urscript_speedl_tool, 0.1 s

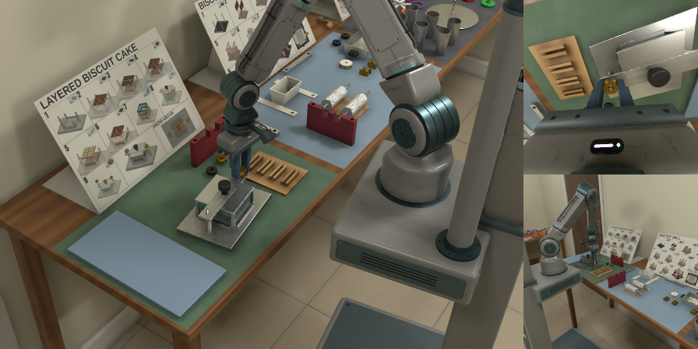R -40 1097 1327, 0 100 0, -63 0 -77, 26. Base. Camera 1982, 1 64 77, 100 -1 0

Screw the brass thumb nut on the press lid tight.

speedl(in_tool([0.000, 0.000, 0.000, 0.00, 0.00, 0.00]), a=5)
rq_move(243)
set_base([0.000, 0.000, 0.00])
